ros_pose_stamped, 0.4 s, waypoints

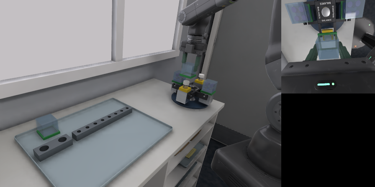R 537 -25 1031, 0 -2 -100, -91 -41 1, 53. Base. Camera -130 561 1264, 81 -41 -42, -41 -91 8
pose: {position: {x: 0.5368, y: -0.0255, z: 1.0310}, orientation: {x: 0.840, y: -0.543, z: 0.006, w: 0.007}}
gripper: {position: 0.0533}
base: {forward: 0.0000, left: 0.0000, turn_left: 0.000}

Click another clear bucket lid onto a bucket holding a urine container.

pose: {position: {x: 0.5370, y: -0.0248, z: 0.9843}, orientation: {x: 0.840, y: -0.542, z: 0.011, w: 0.009}}
gripper: {position: 0.0434}
base: {forward: 0.0000, left: -0.0001, turn_left: 0.000}
